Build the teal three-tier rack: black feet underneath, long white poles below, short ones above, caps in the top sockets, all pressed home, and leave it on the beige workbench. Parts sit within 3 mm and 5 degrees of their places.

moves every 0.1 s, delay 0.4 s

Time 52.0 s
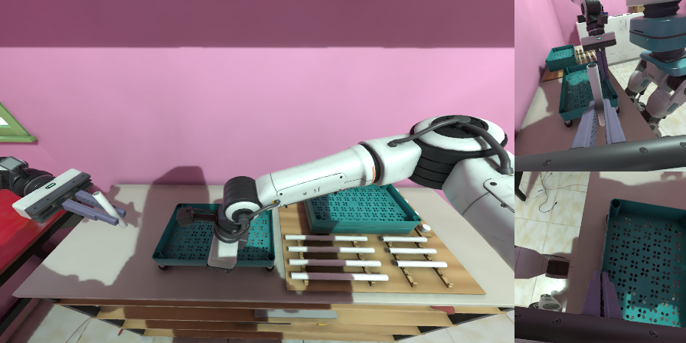C540 R469622296466594500501501600002e564537299 L411597314589542483482500402013e368553254 E500540

hold
R500500500501500500500
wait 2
R500499500
hold
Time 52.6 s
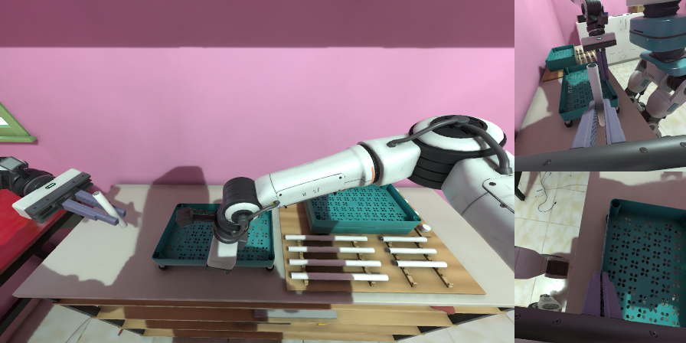C540 R469622296466594500501500600002e563537299 L411597314589542483482500402013e368553254 E500540

hold
R500499500
hold
R500499500
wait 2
R500501500
R500503500
R500504500
R500504500500500500528
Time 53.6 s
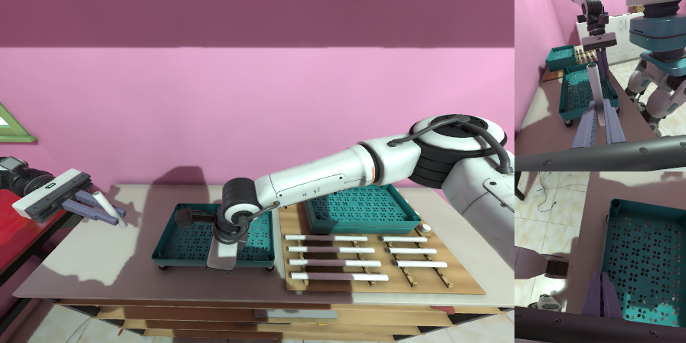C540 R469621296466594501501500600002e563536299 L411597314589542483482500402013e368553254 E500540

R500503500
hold
hold
hold
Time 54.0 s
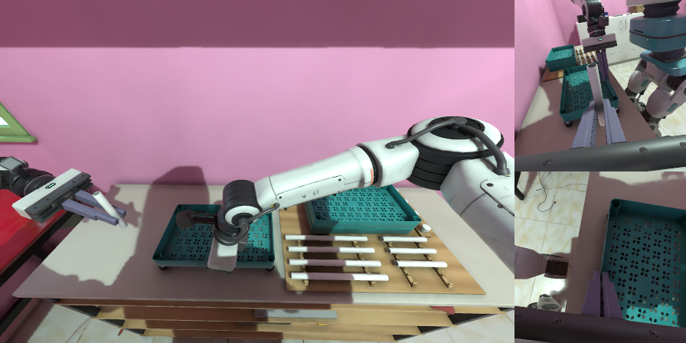C540 R469623296466594501501500600002e563537299 L411597314589542483482500402013e368553254 E500540

hold
hold
hold
R500487500 L512502501500499500500
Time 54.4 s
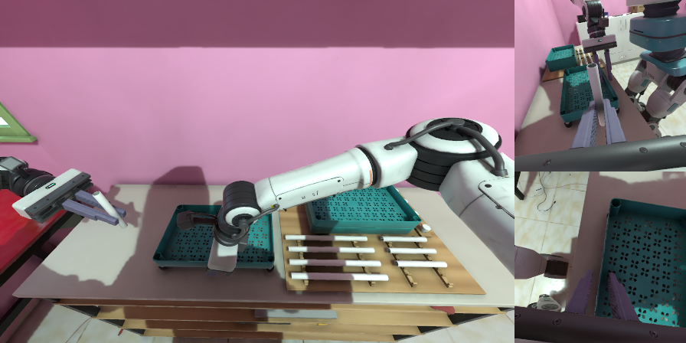C540 R469623296466594501501500600030e563538299 L411597314589542483482500402013e368553254 E500540

R503474500500500499491 L526505502500498500500
R518471499500500495500e510477497 L538507503500497500500
R534476498500500491500e515475495 L545508504500496500500
R547487497500500488500e519479494 L549509504500496500500
R554497496499500485500e519484494 L550509504500495500500
R557500497499500484500e518485493 L551509504500495500500
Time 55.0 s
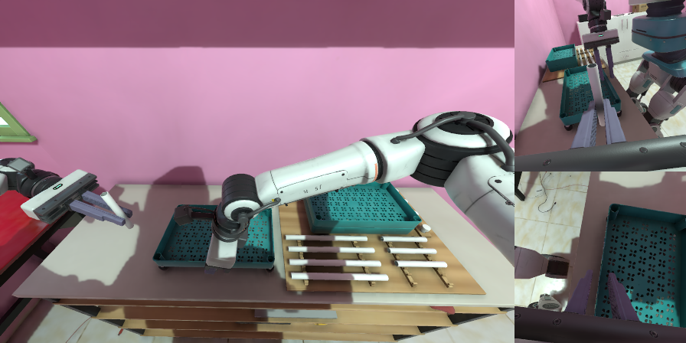C540 R470616296467595501501500600030e566532299 L418598314589542485483499401013e367553252 E500540

R558501497499500484500e517485492 L551510504500495500500
R558501496499500484500e516487492 L551510504500496500500
R558501496499500484500 L550510503501496500500
R558501496500500484500 L547510503501496500500
